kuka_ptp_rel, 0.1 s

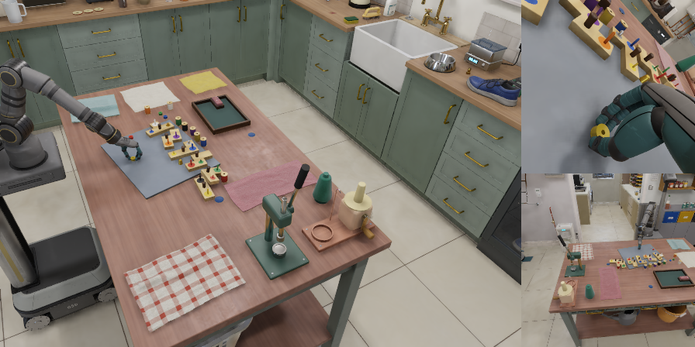R joints 34 13 -1 119 35 15 -45, 445 -228 22, 0 0 -100, 93 -37 0, 14, tips 13 26 104, 20 51 105, 6 53 105. Torso joints 522. Base. Camera 243 -1625 1084, 39 65 -65, 88 -48 4

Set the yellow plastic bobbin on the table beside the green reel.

PTP_REL {A1 -0.79, A2 -0.69, A3 -0.85, A4 -0.19, A5 -1.22, A6 0.80, A7 1.37}
GRIP(0.0)
